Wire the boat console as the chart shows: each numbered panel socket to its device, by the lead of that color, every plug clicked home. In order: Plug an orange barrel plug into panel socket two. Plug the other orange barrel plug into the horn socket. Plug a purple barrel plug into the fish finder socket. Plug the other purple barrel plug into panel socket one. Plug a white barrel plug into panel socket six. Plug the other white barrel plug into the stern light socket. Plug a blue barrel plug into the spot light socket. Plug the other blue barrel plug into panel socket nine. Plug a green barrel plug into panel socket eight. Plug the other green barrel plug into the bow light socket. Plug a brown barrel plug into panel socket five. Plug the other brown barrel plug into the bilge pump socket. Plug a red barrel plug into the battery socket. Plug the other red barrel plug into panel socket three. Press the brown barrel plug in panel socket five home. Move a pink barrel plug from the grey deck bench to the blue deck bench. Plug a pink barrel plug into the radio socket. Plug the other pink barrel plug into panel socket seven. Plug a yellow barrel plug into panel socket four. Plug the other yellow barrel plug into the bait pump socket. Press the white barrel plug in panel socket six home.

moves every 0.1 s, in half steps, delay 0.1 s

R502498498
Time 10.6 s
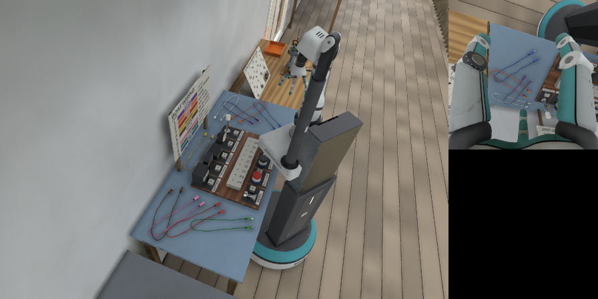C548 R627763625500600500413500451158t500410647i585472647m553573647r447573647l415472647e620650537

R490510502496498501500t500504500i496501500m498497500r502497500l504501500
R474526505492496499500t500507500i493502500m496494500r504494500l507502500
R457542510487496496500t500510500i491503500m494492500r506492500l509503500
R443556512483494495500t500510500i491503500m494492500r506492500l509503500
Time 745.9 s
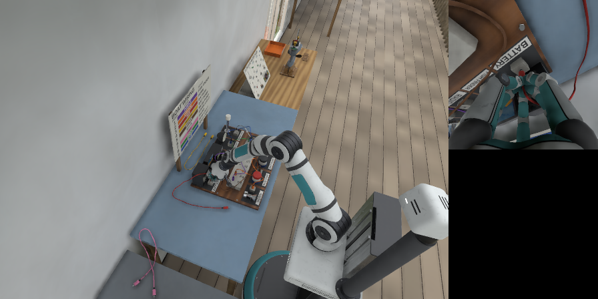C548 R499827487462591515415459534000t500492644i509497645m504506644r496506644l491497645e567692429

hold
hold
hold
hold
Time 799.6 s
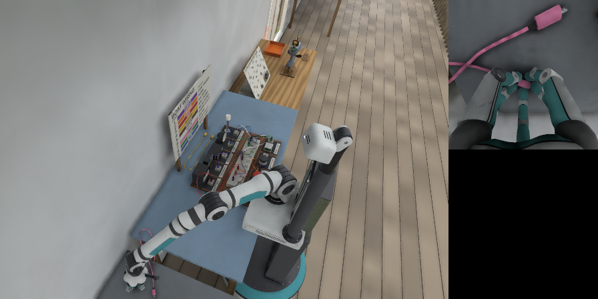C548 R409862355484599494411483457022t500483646i516495647m513518647r490514648l481494647e500755400

Rt500499500i494502500l500500499
Rt500502499i496501498m496495498r504494497l506502498
Rt500507497i491503494m492489494r509488494l512504494
R502498502t500511494i486504490m488484490r512484490l518506490
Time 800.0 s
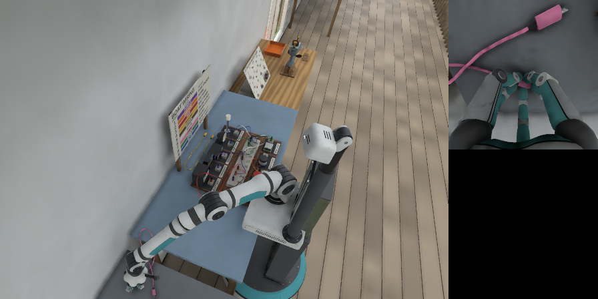C548 R409862355484599494411483457021t500484646i511497647m514518647r490514647l481494647e500755400

R504494501t500512493i487504491m487484489r512484489l518507489
R504492501t500511494i493502495m488488491r510488491l515506491
Ri492502495m488492493r511488491l516505491
Rt500511494i491502494m487491492r511487490l517505490
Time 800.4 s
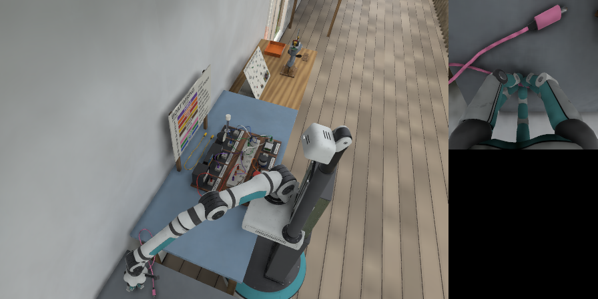C548 R409861355484598494411483457015t500486645i507498643m514513645r491511646l483495646e501754400

hold
Rm486491491r512486489
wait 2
Ri491501494m485491491r512487489l517504490
hold
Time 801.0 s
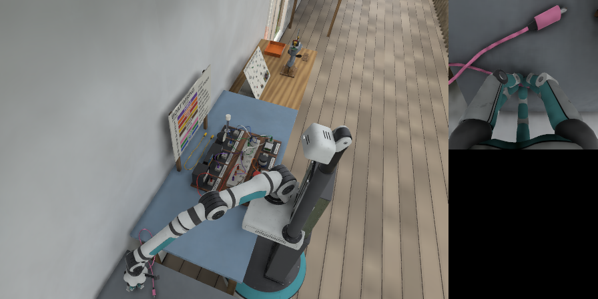C548 R409861355484598494411483457015t500486645i507498643m514513646r491511646l484495646e501753400

Rm484492491l518504490
hold
Ri491500495m484492491r513487489
R502486502
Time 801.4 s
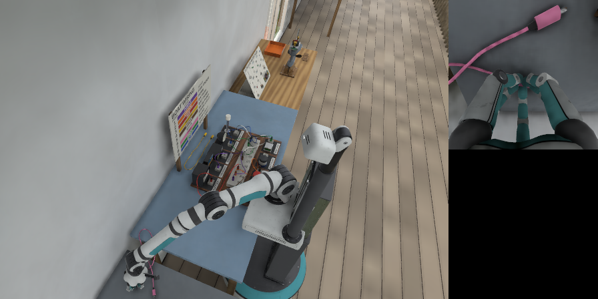C548 R409861355484598494411483457015t500486645i507498643m513514646r491511646l484495646e501753400

R502466502
R504444501500500502500i492499495m484491490
R509426502498502502500
R511434504496504503500
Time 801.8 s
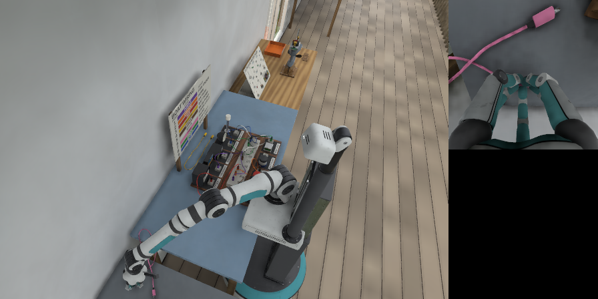C548 R409853355483598493412482457015t500486645i507498643m512514646r491511646l484495646e502744401

R507466503i493499496m484491490r514487489l518503489
R502492502500500500500
hold
hold
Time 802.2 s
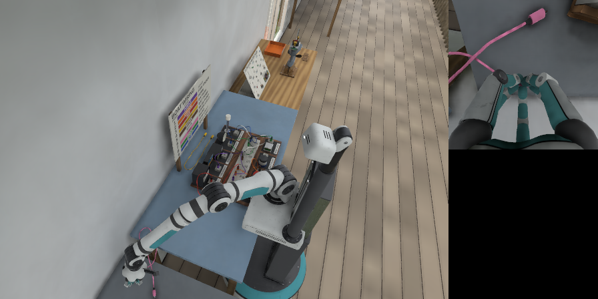C548 R410846355482598492411480459015t500486645i507498643m512515646r491511646l484495646e503740402

hold
Ri494499497m483491490r515488489
hold
R505502503
